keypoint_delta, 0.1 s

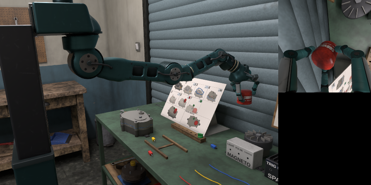R 499 289 1047, 36 91 19, -93 32 20, 62, tips 0 -39 152, 35 20 152, -34 20 152. Base. Camera 520, -1 24 97, 100 5 0

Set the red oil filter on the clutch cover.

R500477500487505503514496497t500516495i479488493m521488493 B500500500
